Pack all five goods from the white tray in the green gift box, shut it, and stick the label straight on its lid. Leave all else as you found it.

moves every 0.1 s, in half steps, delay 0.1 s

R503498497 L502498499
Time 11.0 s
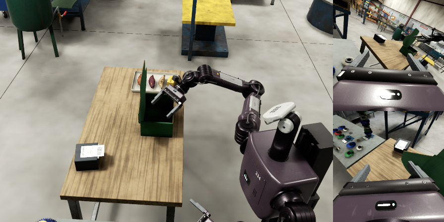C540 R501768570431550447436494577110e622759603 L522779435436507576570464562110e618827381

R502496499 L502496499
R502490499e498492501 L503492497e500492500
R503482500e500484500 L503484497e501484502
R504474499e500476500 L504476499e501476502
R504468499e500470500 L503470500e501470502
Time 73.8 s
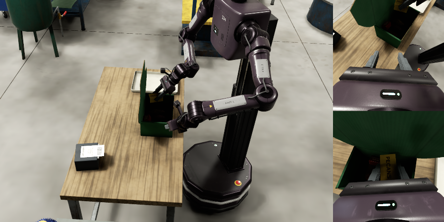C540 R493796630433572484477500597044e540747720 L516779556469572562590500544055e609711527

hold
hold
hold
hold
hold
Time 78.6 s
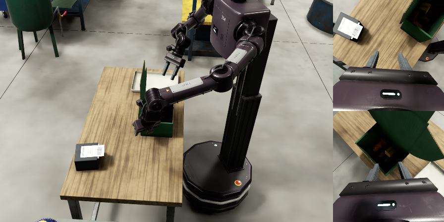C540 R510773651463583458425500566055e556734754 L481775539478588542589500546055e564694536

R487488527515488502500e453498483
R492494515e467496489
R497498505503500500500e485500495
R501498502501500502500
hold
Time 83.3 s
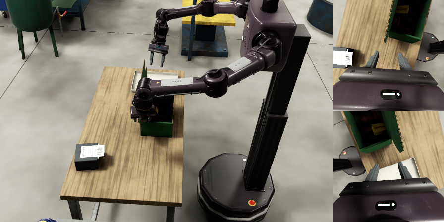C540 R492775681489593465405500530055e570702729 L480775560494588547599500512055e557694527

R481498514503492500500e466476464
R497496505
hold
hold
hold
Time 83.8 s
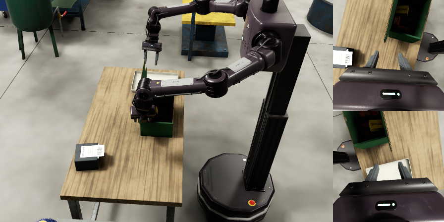C540 R486775685493594466402500522055e563697723 L480775560494588547599500512055e557694527

hold
R504500499
L506498500
hold
R506498500
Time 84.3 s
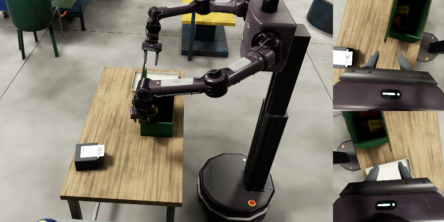C540 R486775684492594467402500522055e563697723 L480775560494588547599500512055e557694527

hold
hold
R501510480 L504512520
R501524459e482502473 L503526540e484508524
R498534446e477498464 L501534555
R492534446e475502456 L497536558
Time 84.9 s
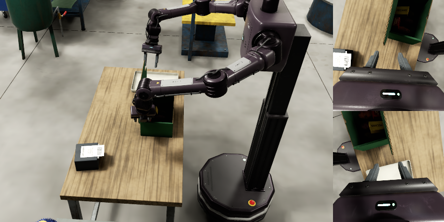C540 R486778680493594467402500522055e562697721 L480778564494588547599500512055e557695528

R492530451 L499532551
R496524461 L501524541
R500512479 L504512523
hold
L506496500500500500500
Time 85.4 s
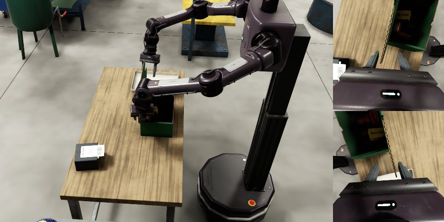C540 R483785669493594467402500522055e558699713 L478786575494588547599500512055e554699534

R506498500500502500460 L506496500500500500460
R504498499500500500460 L504498502500500500460
R503498500500500500460 L504498502500500500460
L504498502500500500460
L504498502500500500464
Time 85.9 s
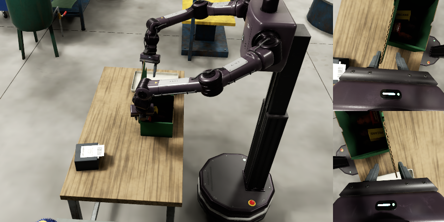C540 R483785669493594467403500523055e558699713 L478786575494588547599500512036e554699535

R506498500500500500460
R506498500500500500470
hold
L507498499
hold
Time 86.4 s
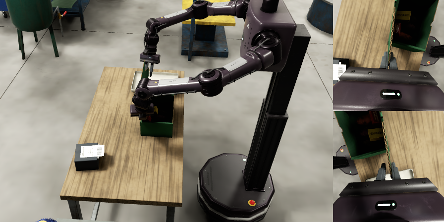C540 R483785669493594467403500523015e558699713 L478785576494588547599500512003e554699535

hold
hold
hold
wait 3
L507498499
R506496500 L509498498
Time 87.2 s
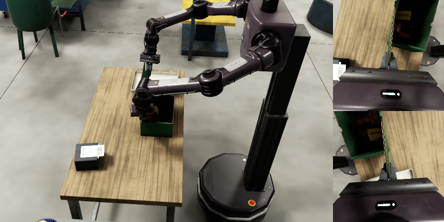C540 R483785669492594467403500523002e558699713 L478785576494588547599500512003e554699534

hold
hold
hold
R508498501500506500500 L510498499500496500500
R513498499500512500500 L513498499500488500500
R519498497500522500500 L520500501500478500500
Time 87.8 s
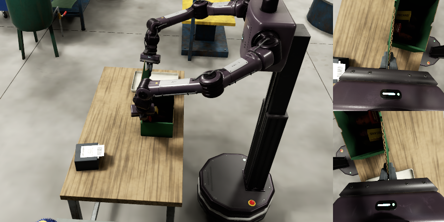C540 R484785668491594467403500525002e558699714 L479785575493588547599500514003e555699533

R524498495500530500500 L525500505500470500500
R526498493500534500500 L527500506500466500500
R523498490499536498500 L527500506500464500500
R522496489499536498500 L524500509500464500500
R521496487500536500500 L522500510500466500500
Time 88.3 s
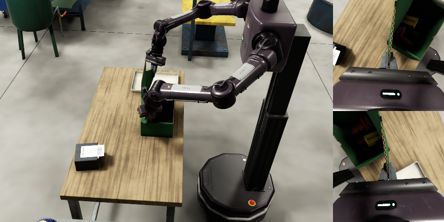C540 R489785667481594471415499552002e565703723 L484785577479588542590501543003e565703520

R519498486498536501500 L523500512500466500500
R519498486498536501500 L522498513500464500500
R518498484499534498500 L520498514500466500500
R517496483499534498500 L519498515500466500500
R517498483500534500500 L517498517500466500500
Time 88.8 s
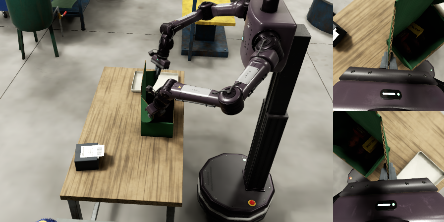C540 R494785663473594478436499577002e568707726 L489785580466588533571501570003e573706515

R515498481498534501500 L517500517500466500500
R513498481498534501500 L516500518501466502500
R511498480498534501500 L514500519501466502500
R511498480498536501500 L513500521501466502500
R511498480498536501500 L513500521501466502500
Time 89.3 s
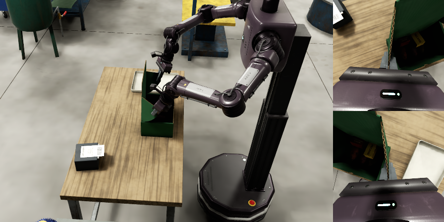C540 R497785657466593488465499594002e568710724 L493786585456587521544501590003e574709515

R508500479500534503500 L511500522500466503500
R508500479498534504500 L511502522501466504500
R508502479498532507500 L510504521502468506500
R508502479499532508500 L511504519502468509500
R511506480498530513500 L511508519503470513500
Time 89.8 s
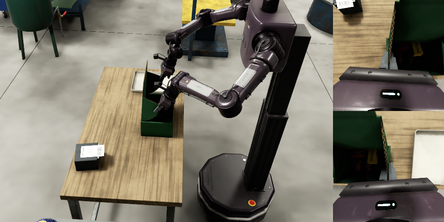C540 R499786652460592499498500600002e566714717 L495786590448585507513500599003e572714520

R514512483497526518500 L514514517503474519500
R519516489498516525500 L519518513504484526500
R522520494501506531500 L521522506504494529500e500480484
R520522499502500530500 L520524501502500530500
R517522498502500530500 L517526501502502530500
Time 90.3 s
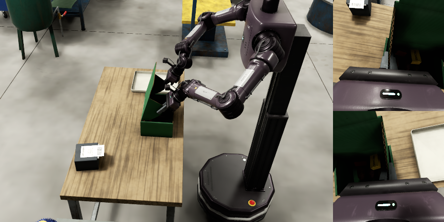C540 R502791648441580506514503599002e569718718 L499791593430571500497497600003e573715519

R514524498502500530500 L516528500502502530500
R513526497501500531500 L516530500501500531500
R511524498502500527500 L511524498500500527500
R508516501500500518500 L509518498500502518500
R507508502501500510523 L507508499499502508500e499518520
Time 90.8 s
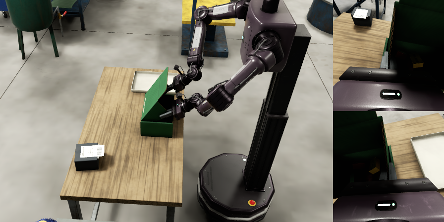C540 R505798648421561507513505599002e562709715 L502798593413549501498495600003e564714528

L506504500500500503500
L504500502
hold
hold
hold
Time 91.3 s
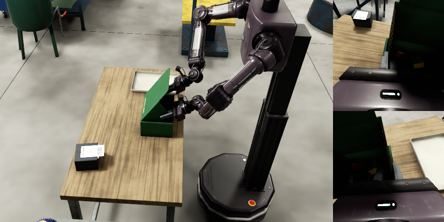C540 R506798648419559507513505599025e560707712 L502798593412547501498495600003e564716530

R516498500
R537498497
R550490499504496499524
R546476507510488496500
R530462522516482494500
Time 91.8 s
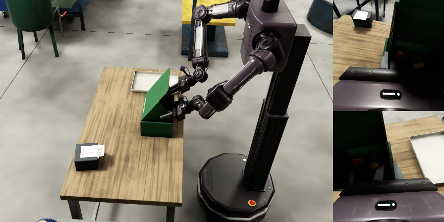C540 R514797648420559507510503599025e560707713 L502798593412547501498495600003e564716531

R509448532520478493500
R499442535523474493500
R495442536525472492500
R495442534525474492500
R491440529525474492500
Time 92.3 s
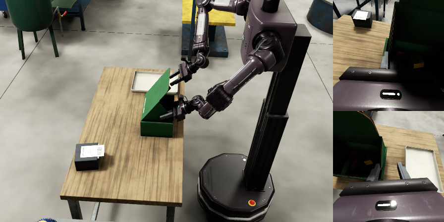C540 R515783657423564501487482597049e563693725 L502798593412547501498495600003e564716531

R488438523525474492500
R487438519525474492500
R486438515525474492500
R482436510525474492500
R481436506526474493500
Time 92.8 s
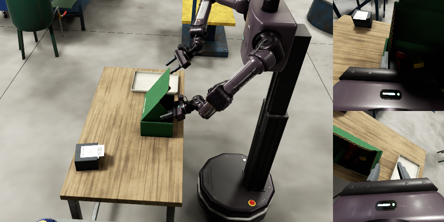C540 R511766662428569498461463584049e571685735 L502798593412547501498495600003e564716531

R482440497526474493500
R481448490525474492500
R480458483525474492500
R481468472525474492500
R483476462523474493500
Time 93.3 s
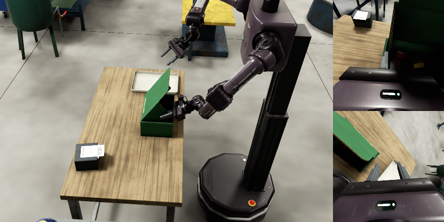C540 R505752660434575497439448561049e568675732 L502799593412547501498495600003e564716531

R485486455523476493500
R484498448525476492500
R484504439525474492500
R486508435523474493500
R486510435523474493500
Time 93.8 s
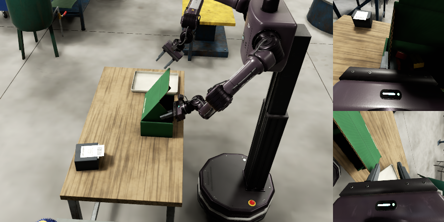C540 R500751645440580500424443531049e558670716 L502799593412547501498495600003e564716531

R486512438523474493500
R501514446519478494500 L503500500500500500500
R528518462514484495500
R545526479
R549540492502498499500
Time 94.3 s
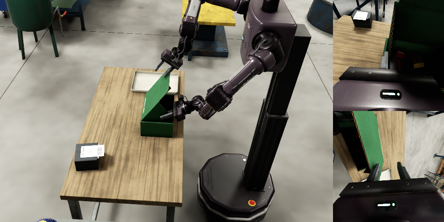C540 R501755631444583503417444505049e551670698 L502799593412547501498495600003e563716531

R538552498
R524564500
R507566502
R491560502e496528490
R484550503
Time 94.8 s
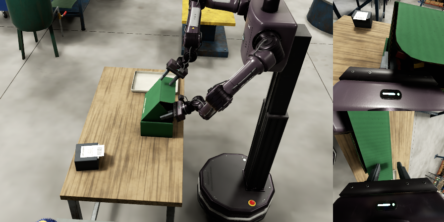C540 R507769630444583503417444504049e549677695 L503799593411546501498495600003e563716531

R487540503
R494530502
hold
hold
hold
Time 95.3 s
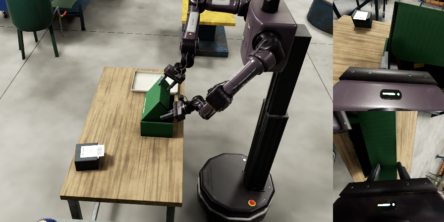C540 R505777630445583503417444505049e549681693 L503799593412547501498495600003e564716531

hold
hold
L500498503
hold
hold
hold
L500500503500500500523
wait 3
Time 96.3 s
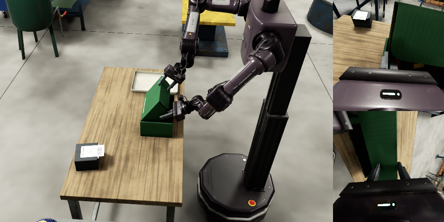C540 R505777630445583503417444505049e549681693 L502799593412547501498495600005e564716531

hold
L504498502
L517498504500504500500
L538498504500512500500e514506485
L555500499503514500504e530514474
